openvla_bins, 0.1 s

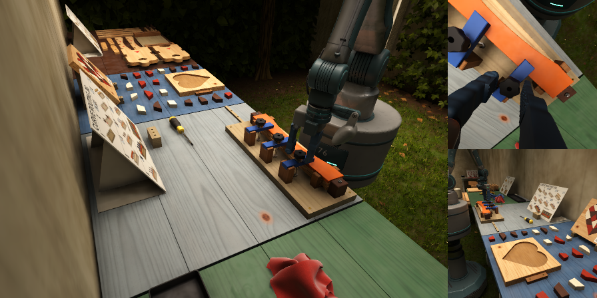R 247 24 830, -4 82 58, 80 37 -48, 45. Base. Camera 597, 3 -82 -58

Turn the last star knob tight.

129 126 131 129 91 103 127 128 128 128
